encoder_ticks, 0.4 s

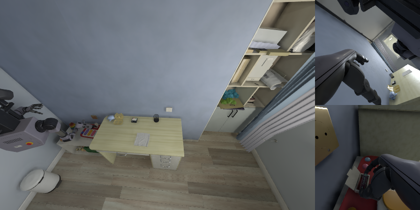R joints 2 -8 61 -56 -73 158, 408 -336 543, 45 -26 -86, -55 -83 -4, 29, tips 15 15 124, 23 74 126, 5 45 63, -12 43 56, -28 41 51. L joints 29 -9 139 97 -96 -11, 323 -25 1149, -18 -82 -54, 13 53 -84, 96, tips 15 12 123, 26 -104 125, 5 -107 125, -16 -107 122, -39 -101 104. Torso joints 348. Base. Camera -893 -1089 2035, 67 -20 -71, -32 -95 -3
2071,1958,2743,1407,1218,3843,29,15,15,124,23,74,126,5,45,63,-12,43,56,-28,41,51,2374,1940,3630,3156,957,1920,96,15,12,123,26,-104,125,5,-107,125,-16,-107,122,-39,-101,104,348,0,0,2048

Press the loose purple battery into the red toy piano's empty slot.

2116,1974,2653,1420,1239,3873,14,18,33,121,21,57,122,5,45,63,-12,43,56,-28,41,51,2374,1940,3629,3156,957,1920,96,15,13,123,26,-106,125,5,-107,125,-16,-107,122,-40,-102,104,348,0,0,2048
